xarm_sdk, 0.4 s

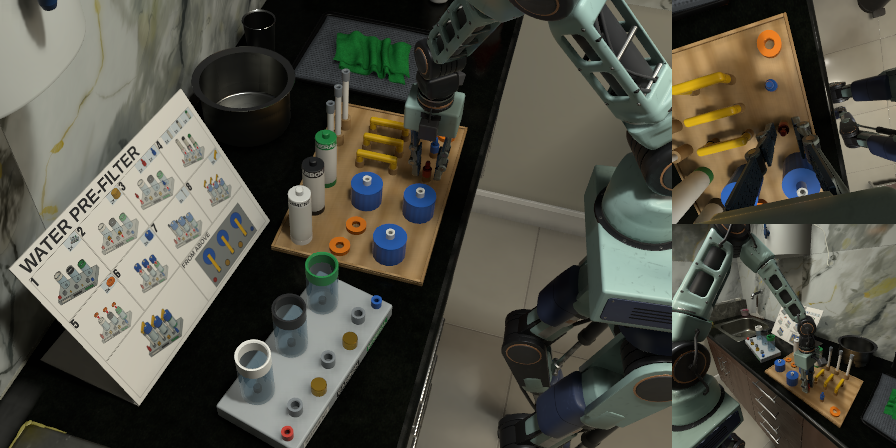R 377 -183 44, -1 -10 -100, -99 13 0, 30. Base. Camera 370 883 1082, 11 -65 -75, -98 -17 0
arm.set_servo_cartesian([376.7, -182.5, 44.4, -179.9, -5.7, -97.4])
arm.set_gripper_position(184)
base.move(0.0, 0.0, 0.0)

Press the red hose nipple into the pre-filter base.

arm.set_servo_cartesian([376.5, -182.3, 44.6, -179.8, -5.6, -97.4])
arm.set_gripper_position(0)
